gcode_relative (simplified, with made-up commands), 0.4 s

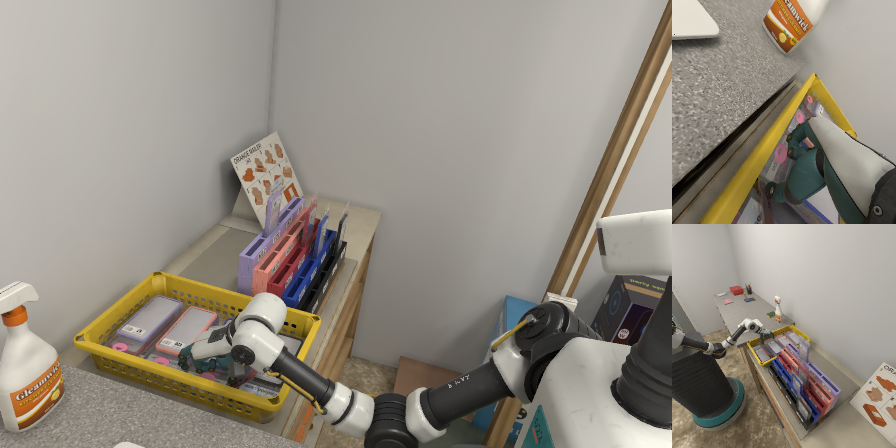R 597 -264 908, 0 -17 -98, 100 4 -1, 55, tips 15 8 124, 21 42 63, 4 113 124, -10 38 59, -21 38 54. Base. Camera 325 397 1650, 9 -89 -45, -98 -16 13

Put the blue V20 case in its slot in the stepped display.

G91 G1 X-0.5 Y0.1 Z-5.9 A0.0 B0.0 C0.0 S54.5
